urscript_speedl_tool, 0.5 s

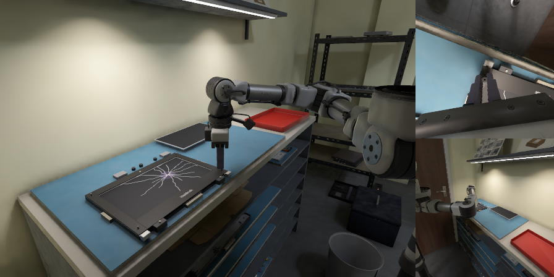R 32 326 630, 0 100 0, -7 0 -100, 11. Base. Camera 376, -1 36 93, 100 2 0

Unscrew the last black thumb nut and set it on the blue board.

speedl(in_tool([-0.218, -0.047, -0.014, -0.01, 0.00, 1.84]), a=5)
rq_move(238)
set_base([0.000, 0.000, 0.000])
